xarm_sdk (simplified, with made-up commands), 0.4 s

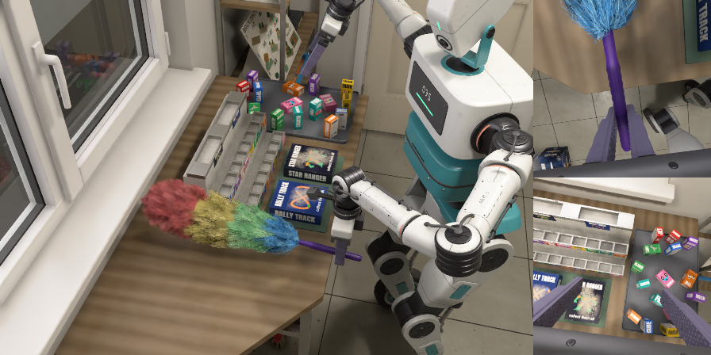R 347 -348 329, 36 -18 -91, -43 -90 1, 128. L 401 187 74, 0 0 -100, -45 -89 0, 16. Base. Camera 784 1121 1255, -15 -72 -67, -98 21 -1
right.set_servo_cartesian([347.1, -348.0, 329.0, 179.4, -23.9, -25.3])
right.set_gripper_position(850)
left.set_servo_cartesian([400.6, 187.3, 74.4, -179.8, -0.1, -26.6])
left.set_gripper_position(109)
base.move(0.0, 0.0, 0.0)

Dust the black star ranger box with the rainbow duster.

right.set_servo_cartesian([347.3, -348.0, 329.0, 179.4, -23.9, -25.2])
left.set_servo_cartesian([400.9, 187.5, 82.3, -179.8, -0.3, -26.6])
left.set_gripper_position(0)
base.move(-0.1, 0.0, 0.0)
